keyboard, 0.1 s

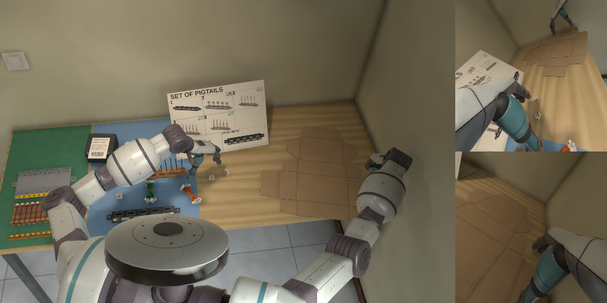R 619 1536 1109, -1 99 -12, 11 12 99, 119, tips 21 -14 152, 30 130 154, 6 130 154. L -74 1473 1112, -3 100 -6, -77 -7 -64, 118, tips 21 12 152, 30 -127 154, 6 -127 155. Base. Camera 2403, 1 78 63, 100 -1 0

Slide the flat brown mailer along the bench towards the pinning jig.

L> d24 r1 w4 q3
